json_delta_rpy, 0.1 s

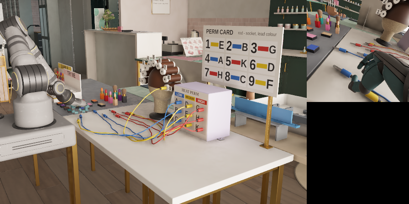R 354 330 29, 15 44 -88, 97 -26 3, 11, tips 14 23 90, 14 56 92, 6 36 63. Base. Camera -203 -1170 486, 53 81 -25, 83 -55 0

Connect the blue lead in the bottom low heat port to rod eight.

{"arm": {"position": {"x": 0.9, "y": 2.6, "z": -5.4}, "rotation": {"roll": 0.1, "pitch": 0.2, "yaw": -0.3}}}
